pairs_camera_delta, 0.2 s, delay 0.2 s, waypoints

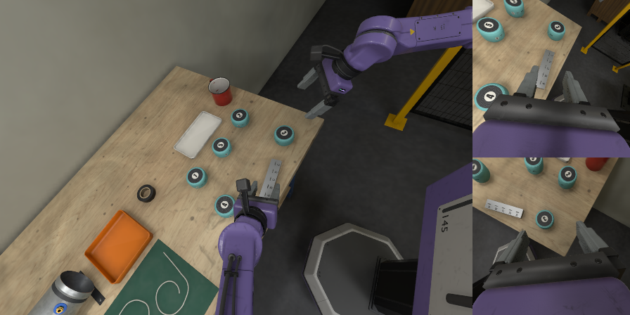R 205 -167 628, -41 37 84, -10 -93 36, 94. L 79 84 582, 34 -40 85, 94 9 -33, 50. Camera 691, -18 -45 -88

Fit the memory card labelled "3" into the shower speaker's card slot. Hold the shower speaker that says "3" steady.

R: position x=-15 y=+47 z=+70 rotation rx=-5.4 ry=+0.9 rz=-6.9 | L: position x=+4 y=+0 z=+56 rotation rx=-12.7 ry=-3.4 rz=+11.8
